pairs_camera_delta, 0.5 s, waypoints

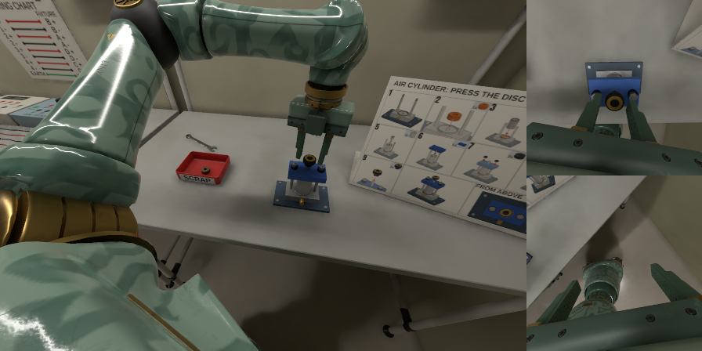R 398 78 106, 0 72 69, 75 46 -48, 110. L 108 -46 401, 0 72 69, 91 28 -30, 40. Base. Head 42 44. Camera 393, 0 -72 -69

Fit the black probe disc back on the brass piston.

R: position x=+0 y=+0 z=+0 | L: position x=-77 y=-54 z=-16 rotation rx=+0.1 ry=+0.0 rz=+0.0 | base forward=+0 left=+0 turn_left=+0.0
